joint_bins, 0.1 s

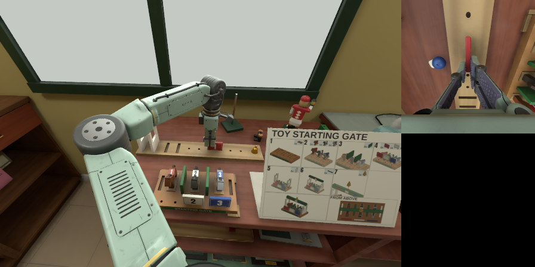R joints -47 104 89 91 -104 -91 -135, 770 6 65, 0 0 -100, -100 -1 0, 8. Torso joints 608. Base. Camera 242 6 530, 78 6 -62, 8 -100 0

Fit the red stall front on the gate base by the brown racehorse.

127 130 125 127 126 125 129 1 128 128 128 128
